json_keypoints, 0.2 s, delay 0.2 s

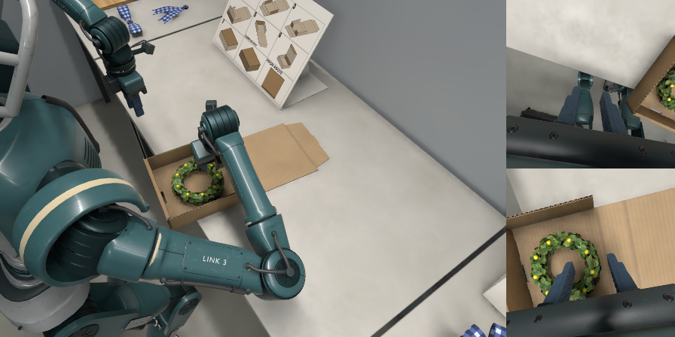R 370 -121 917, 11 29 -95, 94 -33 0, 50. L 321 128 969, 0 0 -100, -11 -99 0, 30. Base. Camera 44 -563 1616, 43 41 -80, 70 -72 1
{"right": {"points": [357.0, -156.0, 1030.7, 336.9, -109.4, 916.5, 402.5, -132.6, 916.7]}, "left": {"points": [321.9, 128.2, 1089.2, 318.6, 103.0, 969.3, 323.9, 153.0, 969.2]}, "base": [0.0, 0.0, 0.000]}

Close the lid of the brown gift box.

{"right": {"points": [363.2, -180.0, 1034.9, 339.7, -123.9, 925.7, 405.1, -147.2, 921.8]}, "left": {"points": [322.0, 114.8, 1088.8, 318.0, 88.1, 968.9, 324.9, 141.0, 968.7]}, "base": [-0.1, 0.0, 0.000]}
